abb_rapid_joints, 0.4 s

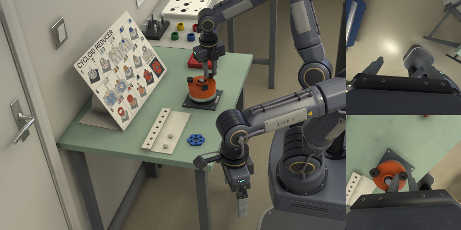R joints 1 20 7 99 -25 65 65, 447 -230 98, 0 0 -100, -74 -67 0, 23. L joints 7 -21 -27 104 -26 84 -4, 202 461 200, 0 0 -100, 47 -88 0, 110. Torso joints 404. Base. Camera -10 1367 1186, 29 -74 -61, -95 -30 -9
T_ROB_R: MoveAbsJ [1.5,19.9,7.4,99.3,-24.8,65.0,64.9], vmax, fine, tool0;
T_ROB_R: g_MoveTo 23.2;
T_ROB_L: MoveAbsJ [6.5,-21.4,-26.5,104.4,-26.1,84.0,-3.9], vmax, fine, tool0;
T_ROB_L: g_MoveTo 110.0;
Set_torso [404.4];
Set_base [0.0,0.0,0.0];

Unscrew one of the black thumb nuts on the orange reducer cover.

T_ROB_R: MoveAbsJ [5.2,20.3,12.1,99.0,-26.5,65.8,34.3], vmax, fine, tool0;
T_ROB_R: g_MoveTo 11.9;
Set_base [0.1,0.0,0.0];
